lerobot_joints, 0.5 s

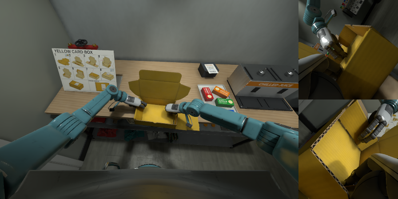R joints 42 36 -74 82 50 -27 -27, 479 -142 779, 29 -10 -95, 36 93 1, 0, tips 15 37 125, 21 50 125, 4 52 124. L joints 43 11 -41 43 88 -61 -110, 510 65 793, 23 -25 -94, 19 96 -21, 29, tips 16 -26 123, 21 -69 125, 5 -72 124. Torso joints 385. Base. Head 0 54. Camera 114 1 1432, 58 0 -81, 0 -100 0
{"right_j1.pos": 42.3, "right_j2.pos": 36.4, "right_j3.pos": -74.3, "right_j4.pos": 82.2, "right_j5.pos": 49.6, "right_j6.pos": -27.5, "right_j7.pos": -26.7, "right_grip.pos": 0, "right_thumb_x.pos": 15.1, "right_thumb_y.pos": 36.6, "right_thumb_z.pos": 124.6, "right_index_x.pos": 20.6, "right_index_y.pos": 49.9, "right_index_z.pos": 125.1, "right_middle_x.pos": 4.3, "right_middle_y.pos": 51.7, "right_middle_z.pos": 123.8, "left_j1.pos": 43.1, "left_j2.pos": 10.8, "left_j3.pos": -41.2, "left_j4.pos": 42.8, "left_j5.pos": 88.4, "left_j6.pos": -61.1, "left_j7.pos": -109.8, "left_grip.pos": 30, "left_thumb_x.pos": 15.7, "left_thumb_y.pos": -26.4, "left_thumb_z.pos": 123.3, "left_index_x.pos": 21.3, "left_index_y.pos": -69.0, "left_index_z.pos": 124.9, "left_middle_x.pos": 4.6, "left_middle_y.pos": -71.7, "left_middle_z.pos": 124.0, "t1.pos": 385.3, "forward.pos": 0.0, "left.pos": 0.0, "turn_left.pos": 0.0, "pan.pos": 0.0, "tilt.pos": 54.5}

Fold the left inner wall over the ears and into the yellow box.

{"right_j1.pos": 42.3, "right_j2.pos": 35.9, "right_j3.pos": -75.0, "right_j4.pos": 80.7, "right_j5.pos": 50.5, "right_j6.pos": -26.9, "right_j7.pos": -27.8, "right_grip.pos": 0, "right_thumb_x.pos": 16.0, "right_thumb_y.pos": 48.7, "right_thumb_z.pos": 120.6, "right_index_x.pos": 20.1, "right_index_y.pos": 43.5, "right_index_z.pos": 122.8, "right_middle_x.pos": 4.3, "right_middle_y.pos": 52.3, "right_middle_z.pos": 123.8, "left_j1.pos": 45.7, "left_j2.pos": 8.3, "left_j3.pos": -38.1, "left_j4.pos": 32.8, "left_j5.pos": 93.1, "left_j6.pos": -65.2, "left_j7.pos": -118.8, "left_grip.pos": 6, "left_thumb_x.pos": 16.4, "left_thumb_y.pos": -48.5, "left_thumb_z.pos": 117.9, "left_index_x.pos": 20.7, "left_index_y.pos": -54.5, "left_index_z.pos": 121.6, "left_middle_x.pos": 4.6, "left_middle_y.pos": -63.9, "left_middle_z.pos": 123.0, "t1.pos": 384.9, "forward.pos": 0.0, "left.pos": -0.1, "turn_left.pos": 0.0, "pan.pos": 0.0, "tilt.pos": 54.5}
